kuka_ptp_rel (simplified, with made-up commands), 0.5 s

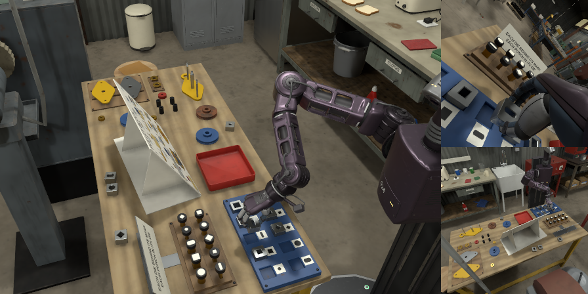R joints 104 29 -123 125 39 -69 101, 472 -47 897, 9 -7 -99, 98 18 8, 30, tips 12 15 104, 20 58 105, 5 59 105, -8 36 47, -18 36 42. Torso joints 630. Base. Camera 628 715 1843, -6 -76 -65, -100 7 1

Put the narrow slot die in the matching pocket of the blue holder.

PTP_REL {A1 -4.48, A2 -0.96, A3 -0.26, A4 -2.28, A5 -5.22, A6 1.41, A7 -1.29}
GRIP(16.0)
